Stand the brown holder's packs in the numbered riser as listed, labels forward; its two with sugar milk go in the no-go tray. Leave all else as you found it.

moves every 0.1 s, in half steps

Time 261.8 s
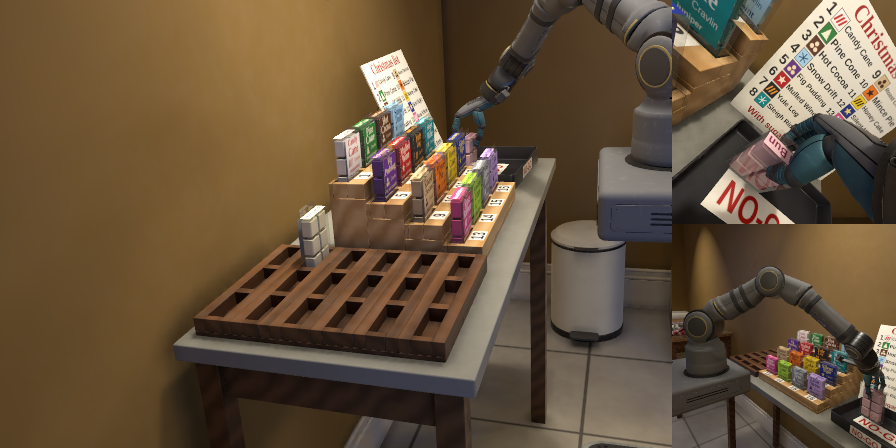C519 R572598662496600503412495547023t511522604i518558605m503558605e613510586

Rt500498500i500503500m500503500
Rt501495500i500504500m500504500
Rt501495500
hold
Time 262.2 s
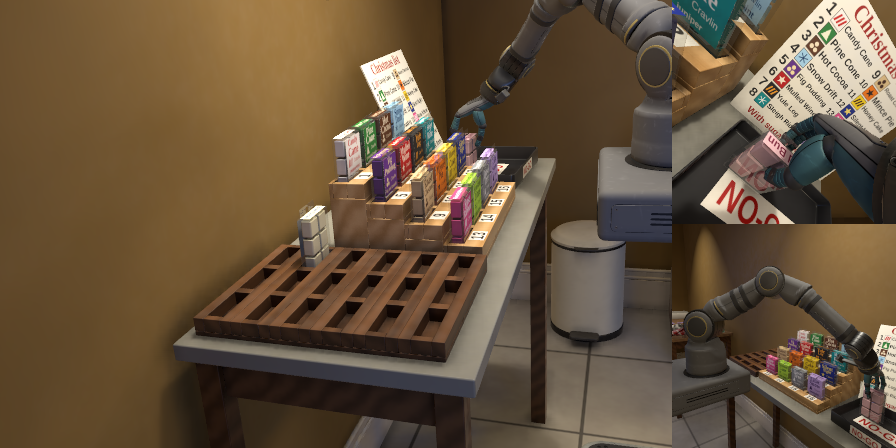C519 R572598662496600503412495547031t512518604i518562605m503562605e613510586

hold
R500486500
R500462500
R498432499
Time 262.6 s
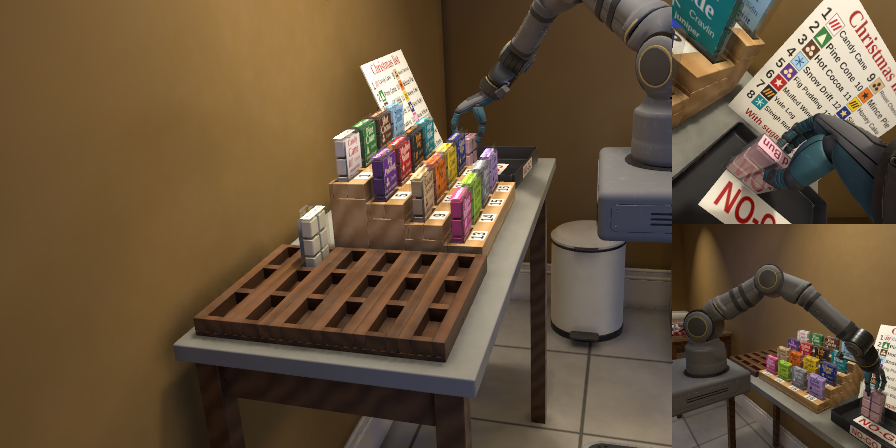C519 R572594662496600503412495547033t512517604i518562605m503563605e613509586

R498404499500496500500
R496396493500494500500
R488406482500494500500
R473424460500496500500
